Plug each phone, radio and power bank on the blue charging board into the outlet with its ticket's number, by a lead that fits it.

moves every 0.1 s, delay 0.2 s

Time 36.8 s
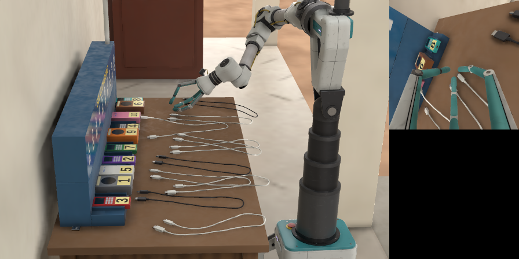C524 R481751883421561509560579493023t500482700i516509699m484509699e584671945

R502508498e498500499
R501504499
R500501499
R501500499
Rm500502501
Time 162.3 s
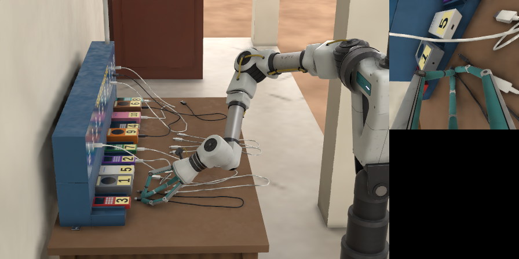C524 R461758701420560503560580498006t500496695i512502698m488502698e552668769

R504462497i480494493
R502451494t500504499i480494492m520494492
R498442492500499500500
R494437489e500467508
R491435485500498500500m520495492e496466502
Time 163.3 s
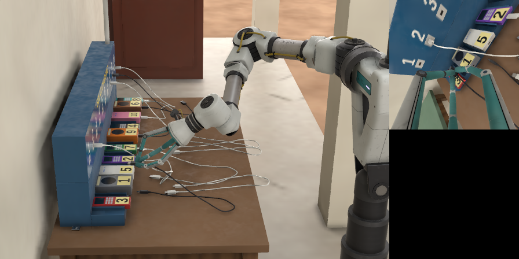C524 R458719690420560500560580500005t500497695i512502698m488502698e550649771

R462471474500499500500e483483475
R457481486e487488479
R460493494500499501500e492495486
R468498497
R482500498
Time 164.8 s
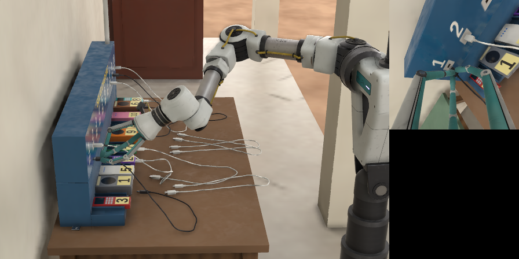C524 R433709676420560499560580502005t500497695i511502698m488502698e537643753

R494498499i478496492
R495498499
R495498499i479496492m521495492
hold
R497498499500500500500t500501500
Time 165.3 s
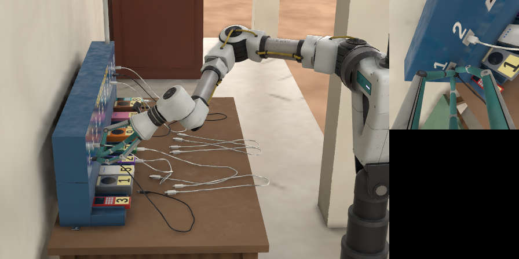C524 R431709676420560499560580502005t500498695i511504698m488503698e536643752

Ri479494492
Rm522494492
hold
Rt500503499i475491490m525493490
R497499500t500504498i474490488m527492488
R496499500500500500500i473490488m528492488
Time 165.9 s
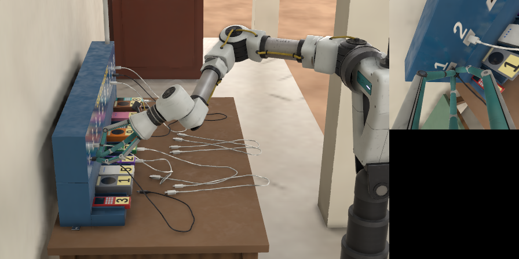C524 R431708676420560498560580502005t500498695i511504698m488504698e536643752

R495497500500500497500
R494496499500500495500i474492489m527493489
R496498499500500502500
R497502500500500509500
R497502500500500504500
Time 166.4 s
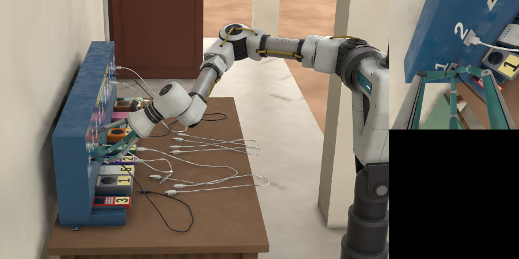C524 R430708676423563498563578502004t500499694i511504698m489504698e536642751

R494498500501500495500t500502500
R494496499500500498500
R496500499500500506500
R496502500500500503500e499502499
R494498500500500495500
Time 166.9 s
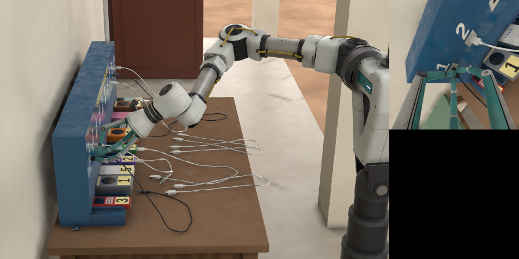C524 R430708676421561498561579502004t500499695i512505698m489505698e536642751

R494496499500500499500i473491489
R498501499500500507500i473492489
R498502500500500507500m527490488
R497499499500500500500m527491488
R498498499
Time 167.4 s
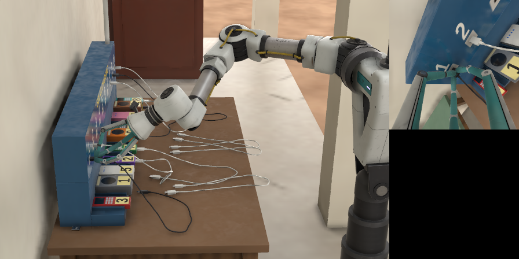C524 R429708676419558498558581502004t500499695i512504698m489505698e536642751

R500499499
R501500499500500499500
Ri472493489
Ri471493488
Rm528492488
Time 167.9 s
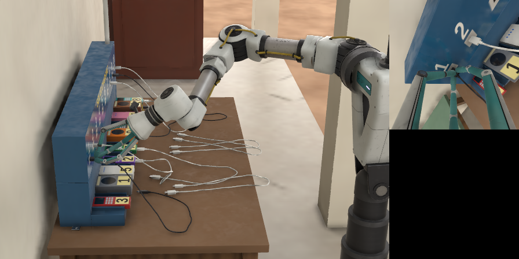C524 R429709676420560498560580502004t500499695i512504698m489504698e536642751

Ri472493489
Rt500502499i479494492m521494491
Rt500501500i493498498m507498498
Rt500499500i500501500m499500500
Ri501501500m499501500
Rt500498500i501501500m499501500
Rt500497500i501501500m499501500
Rt500491501i504503500m496503500
Rt500487503i505505501m495504501
Rt500489503i503504501m497503501
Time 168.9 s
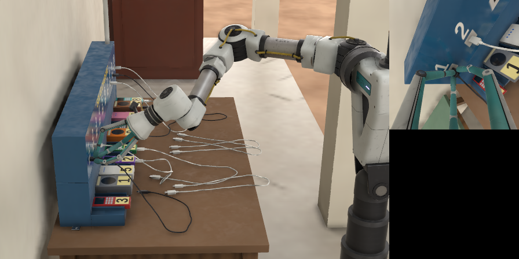C524 R429709676420560498560580502010t500496695i514505698m486505698e536642751

Rt500493503i500502501m500502501
R503498499
R510493500t500498501m500501500
R520487500t500498500
R533483500
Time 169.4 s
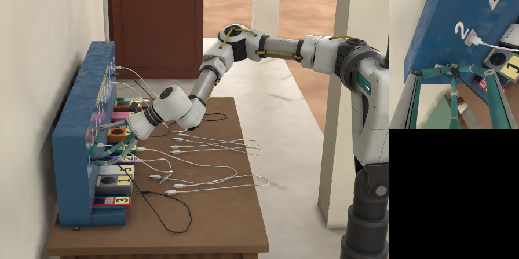C524 R429709676420560498560580502026t500481699i518510699m483510699e536642751

R544483501t500503500i498499500m502499500
R553491504500503500500t500504499i495497499m504498499e512493520
R557499509500506500500t500510497i487493496m512493496e511499518
R555512516501508500500t500501500i499499500m501500500
R549522525501509500500t500497502i504502502m497502502
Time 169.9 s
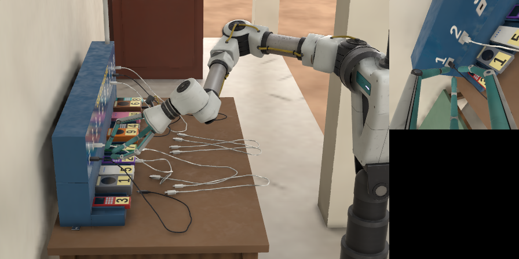C524 R443704677420560498560580501023t500483699i515509699m484509699e540639758

R543530531501510500500
R539533534500510500500
R537534535500510500500i501501500
R535535536500510500500
R532539534500510500500e514520514
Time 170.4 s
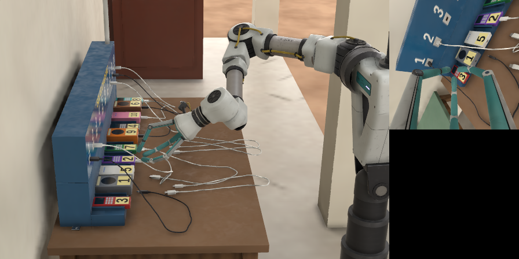C524 R465713689420560509560580494021t500483700i515508700m485509699e545645766

R526543531500510500500
R516544525501509500500
R507543519501508500500
R501535512
R499527508500503500500
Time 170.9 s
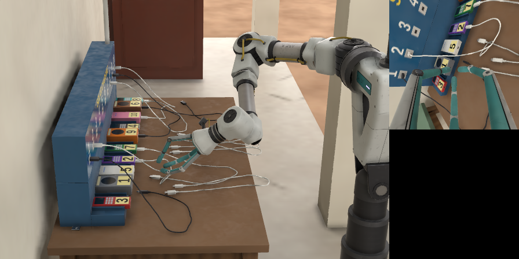C524 R478731704423560521558580484022t500483700i515509700m485509700e551655772

R499515504
hold
hold
hold
R501499499
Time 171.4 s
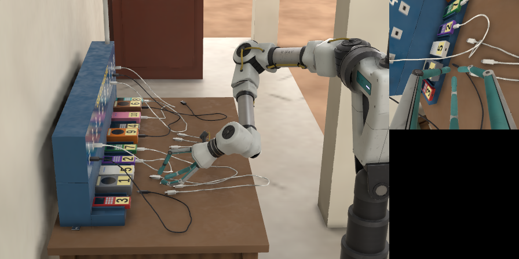C524 R477743709424560525557580482022t500483700i515509700m485509700e551661770

hold
R498501500500498500500
R492504503500494500500e511503512
R484508506500489500500e517504517
R478512509500485500500
R474514510500483500500
R472516510500484500500
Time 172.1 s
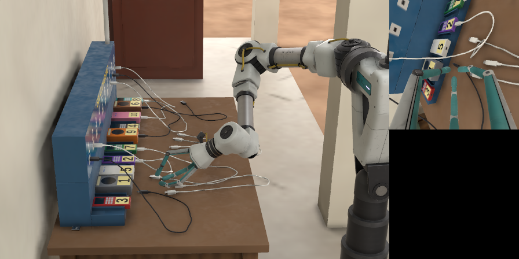C524 R475745709423560520558580485022t500483700i515509700m485509700e553662773

R475518509500488500500
R482520505
R490519503
R496514500
R499509499
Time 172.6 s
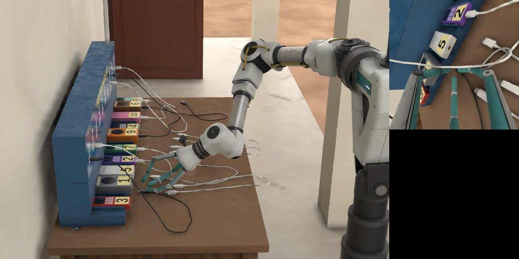C524 R463753712420560504560580498022t500483700i515509700m485509700e558662777

R501505499
hold
R501502500
hold
Rt500506500i495500501m504500501
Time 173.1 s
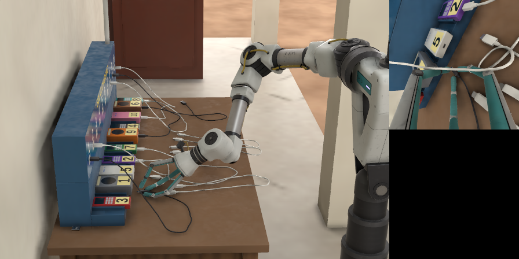C524 R462757713420560504560580498020t500483700i515507699m485507699e557664776

hold
Rt500506499i495499500m505500500
Rt500502499
Rt500506498i492497497m508498497
Rt500510497i486494495m513495495
Rt500512496i482492493m517492493
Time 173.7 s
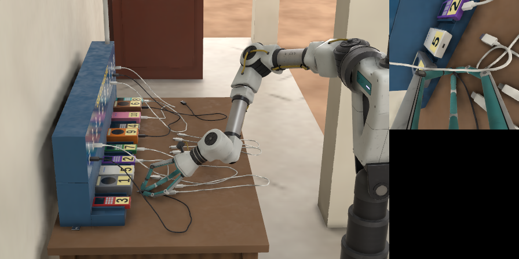C524 R462757713420560504560580498009t500490699i511504700m489504699e557665776

Rt500510496m517492493
hold
Ri483493493
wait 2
R503491498500499500500t500512495i479490490m521491491
R506483497i478490490m522490491
R508474493500498500500t500512495
R510470487500497500500
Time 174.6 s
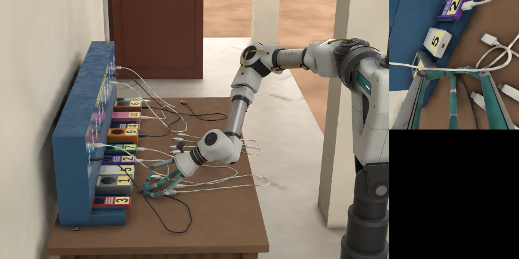C524 R462757713420560504560580498002t500496697i508502699m491502698e557664776

R508471479500496500500e499486503
R505477474500496500500m522490490e494490497
R499485475500497500500e490494492
R495492480500498500500e490497491
R494496488
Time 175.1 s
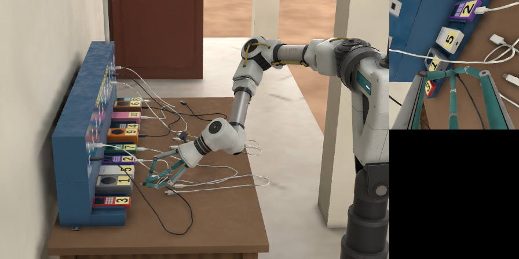C524 R465746706420560500560580500001t500497696i508502699m491502698e558659778

hold
hold
hold
R497499499500500502500t500514494i474488488m526488488
R493500499500500504500t500517493i471486486m529486486
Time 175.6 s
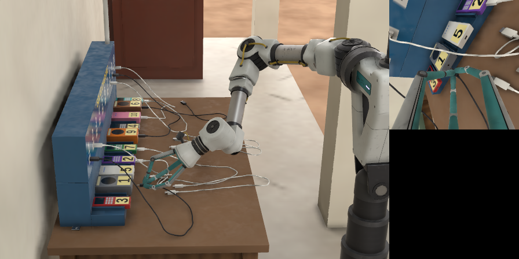C524 R463744701420560498560580501001t500497696i508502699m491502698e555658775

R491500499i470485485m530486485
R492499499
R493497499
R494498499
R494498499
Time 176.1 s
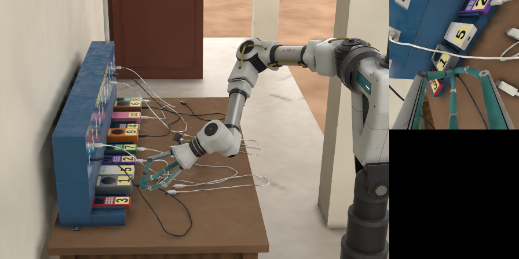C524 R460745701418558498558582501000t500498696i508502699m491502698e554660774

R494498499
R493498499
R493498499
R492498499i470484484m531484484
R491498499
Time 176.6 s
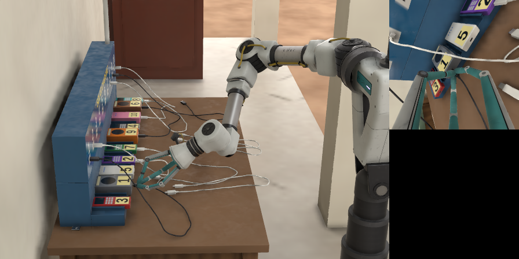C524 R458744701418558498558582501000t500499696i508503699m491503698e553660773

hold
hold
R498499499
R500500499
hold
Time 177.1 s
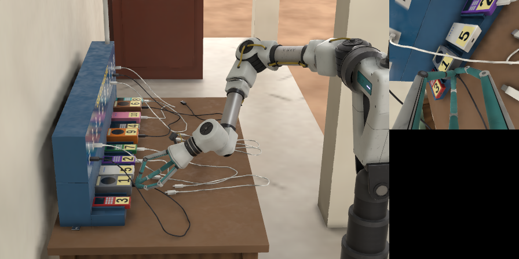C524 R456744701419558498558581501000t500499695i508503698m491503698e553659773

Rt500514494i469485484
hold
hold
R501499499
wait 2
Ri468486484m531485484
R501498499
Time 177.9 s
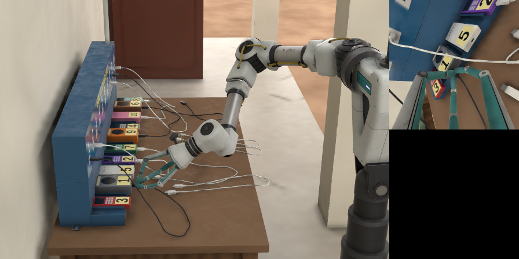C524 R457744701418558498558582501000t500499696i508502699m491503698e553660773

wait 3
Rt500510496i477490490m522489490
Rt500503499i493497498m507497498
Rt500499500i501500500m499500500
Rt500499500i501500500m499500500
Rt500498500i501501500m499500500
Rt500498500i501501500m499501500
Rt500492501i504503500m496503500
Rt500490502i504504500m496504500
Rt500491502
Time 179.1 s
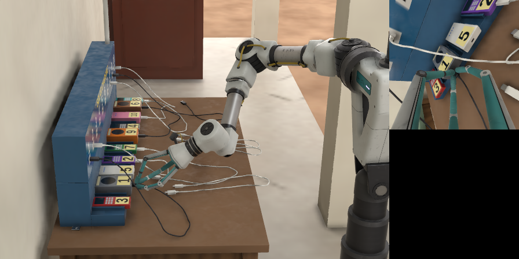C524 R457744701418558498558582501007t500495696i511504699m489504699e553660773

Rt500495502i501502500m499502500
R502497499t500497501
R504489499
R507478497
R513467492
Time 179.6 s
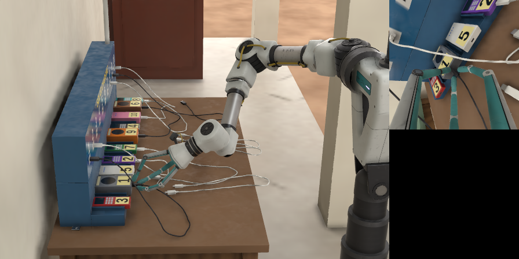C524 R457744701418558498558582501021t500484699i515508700m485508699e553660773

R520460487501500499500
R526456480
R531455476501500498500e498480501
R532457474e496480499
R529460475500500499500
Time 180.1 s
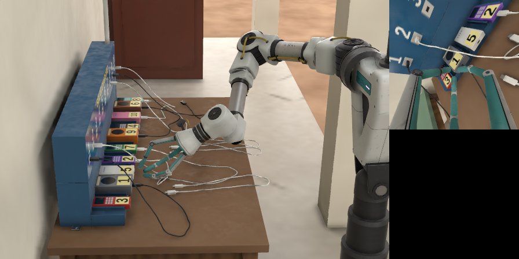C524 R464729696419558498558581502021t500483699i515508700m485508699e554654775

R525467479500500499500
R519474484
R512484490
hold
hold
